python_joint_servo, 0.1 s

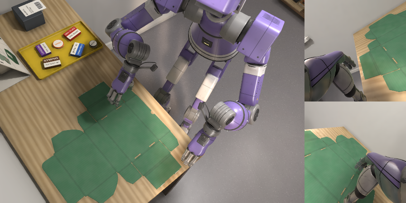R joints 60 37 -31 130 29 -106 49, 470 -162 137, -4 0 -100, 100 -7 -4, 85, tips 15 -3 124, 21 96 126, 4 97 125, -12 98 122. L joints 52 23 -11 121 23 -103 18, 506 198 123, -5 1 -100, -100 7 5, 85, tips 15 3 124, 21 -96 126, 4 -97 125, -12 -98 122. Torso joints 405. Base. Camera 998 166 1201, -47 -17 -87, -54 83 13
right.servo_j([1.051, 0.639, -0.547, 2.267, 0.499, -1.849, 0.861])
right.gripper.move(0.085)
right.move_thumb(0.015, -0.003, 0.124)
right.move_index(0.021, 0.096, 0.126)
right.move_middle(0.004, 0.097, 0.125)
right.move_ring(-0.012, 0.098, 0.122)
left.servo_j([0.902, 0.409, -0.184, 2.108, 0.402, -1.801, 0.314])
left.gripper.move(0.085)
left.move_thumb(0.015, 0.003, 0.124)
left.move_index(0.021, -0.096, 0.126)
left.move_middle(0.004, -0.097, 0.125)
left.move_ring(-0.012, -0.098, 0.122)
torso.move(0.405)
base.move(0.000, 0.000, 0.000)

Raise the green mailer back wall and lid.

right.servo_j([0.983, 0.719, -0.469, 2.160, 0.533, -1.723, 0.815])
right.gripper.move(0.065)
right.move_thumb(0.015, 0.009, 0.124)
right.move_index(0.021, 0.085, 0.126)
right.move_middle(0.004, 0.085, 0.125)
right.move_ring(-0.012, 0.086, 0.122)
left.servo_j([1.007, 0.348, -0.276, 1.884, 0.382, -1.699, 0.254])
left.gripper.move(0.065)
left.move_thumb(0.015, -0.009, 0.124)
left.move_index(0.021, -0.085, 0.126)
left.move_middle(0.004, -0.085, 0.125)
left.move_ring(-0.013, -0.086, 0.122)
